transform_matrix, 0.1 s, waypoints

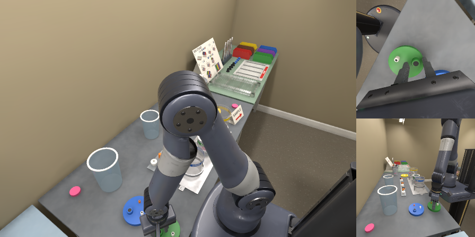R 276 170 889, 0 1 -100, 59 81 1, 37. Base. Camera 90 377 1636, 39 -67 -63, -86 -51 2
matrix: -0.808 0.589 0.002 0.276 0.589 0.808 0.005 0.170 0.001 0.005 -1.000 0.889; gripper: 0.037
base: 0.000 0.000 0.000

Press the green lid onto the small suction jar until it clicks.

matrix: -0.808 0.589 0.002 0.275 0.589 0.808 0.005 0.171 0.001 0.005 -1.000 0.877; gripper: 0.012
